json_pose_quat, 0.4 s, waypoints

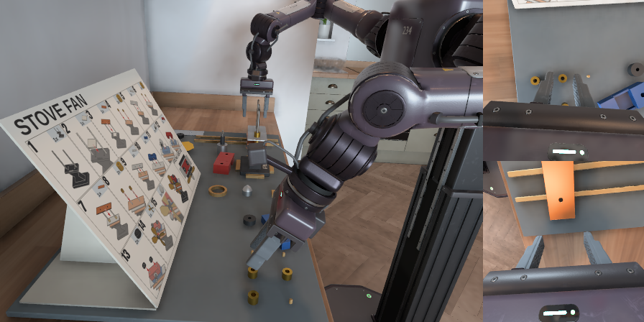R 455 -279 94, 0 0 -100, 100 -1 0, 62. L 465 409 61, 45 -8 -89, -16 -99 0, 30. Base. Camera 499 789 381, 0 -91 -40, -100 -2 5
{"right": {"position": [0.455, -0.279, 0.094], "rotation": [0.000, -0.710, -0.704, 0.000], "gripper": 0.062}, "left": {"position": [0.465, 0.409, 0.061], "rotation": [0.021, 0.969, -0.080, 0.232], "gripper": 0.030}, "base": [0.000, 0.000, 0.000]}

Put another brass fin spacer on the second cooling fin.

{"right": {"rotation": [0.001, -0.710, -0.704, -0.001]}, "left": {"position": [0.466, 0.409, 0.029]}}
